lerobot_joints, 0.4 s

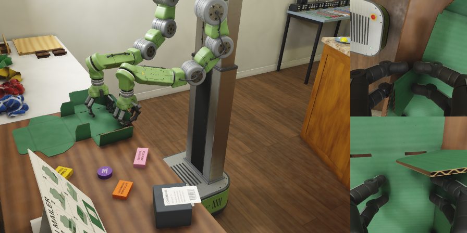R joints -19 3 43 52 41 -121 -121, 513 -49 16, 0 0 -100, -100 -2 0, 69, tips 19 -43 145, 18 42 145, -18 43 145, -18 -43 145. L joints -10 -21 53 70 50 -126 -109, 440 113 21, 0 -9 -100, 97 26 -2, 6, tips 19 13 128, 18 -9 128, -18 -14 130, -18 12 129. Torso joints 735. Base. Camera 913 1332 800, -45 -74 -50, -87 50 3
{"right_j1.pos": -18.7, "right_j2.pos": 2.6, "right_j3.pos": 43.3, "right_j4.pos": 51.5, "right_j5.pos": 41.3, "right_j6.pos": -120.8, "right_j7.pos": -120.8, "right_grip.pos": 55, "right_thumb_x.pos": 18.6, "right_thumb_y.pos": -42.8, "right_thumb_z.pos": 145.0, "right_index_x.pos": 18.4, "right_index_y.pos": 42.1, "right_index_z.pos": 145.3, "right_middle_x.pos": -18.4, "right_middle_y.pos": 42.7, "right_middle_z.pos": 145.1, "right_ring_x.pos": -18.4, "right_ring_y.pos": -43.0, "right_ring_z.pos": 145.1, "left_j1.pos": -9.9, "left_j2.pos": -20.6, "left_j3.pos": 53.1, "left_j4.pos": 69.7, "left_j5.pos": 49.9, "left_j6.pos": -126.2, "left_j7.pos": -109.5, "left_grip.pos": 4, "left_thumb_x.pos": 18.9, "left_thumb_y.pos": 13.1, "left_thumb_z.pos": 128.3, "left_index_x.pos": 18.4, "left_index_y.pos": -8.5, "left_index_z.pos": 127.7, "left_middle_x.pos": -18.4, "left_middle_y.pos": -14.2, "left_middle_z.pos": 129.9, "left_ring_x.pos": -18.4, "left_ring_y.pos": 11.9, "left_ring_z.pos": 128.6, "t1.pos": 734.7, "forward.pos": 0.0, "left.pos": 0.0, "turn_left.pos": 0.0}

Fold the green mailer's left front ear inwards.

{"right_j1.pos": -19.0, "right_j2.pos": 2.5, "right_j3.pos": 41.0, "right_j4.pos": 51.7, "right_j5.pos": 39.1, "right_j6.pos": -117.0, "right_j7.pos": -121.8, "right_grip.pos": 54, "right_thumb_x.pos": 18.6, "right_thumb_y.pos": -42.6, "right_thumb_z.pos": 145.0, "right_index_x.pos": 18.4, "right_index_y.pos": 41.2, "right_index_z.pos": 146.2, "right_middle_x.pos": -18.4, "right_middle_y.pos": 38.6, "right_middle_z.pos": 146.9, "right_ring_x.pos": -18.4, "right_ring_y.pos": -46.6, "right_ring_z.pos": 147.0, "left_j1.pos": -10.5, "left_j2.pos": -19.7, "left_j3.pos": 52.9, "left_j4.pos": 68.8, "left_j5.pos": 50.2, "left_j6.pos": -125.9, "left_j7.pos": -109.0, "left_grip.pos": 9, "left_thumb_x.pos": 18.0, "left_thumb_y.pos": 14.2, "left_thumb_z.pos": 129.4, "left_index_x.pos": 18.4, "left_index_y.pos": -13.3, "left_index_z.pos": 129.5, "left_middle_x.pos": -18.4, "left_middle_y.pos": -12.7, "left_middle_z.pos": 129.0, "left_ring_x.pos": -18.4, "left_ring_y.pos": 12.5, "left_ring_z.pos": 129.2, "t1.pos": 733.2, "forward.pos": -0.1, "left.pos": 0.0, "turn_left.pos": 0.0}
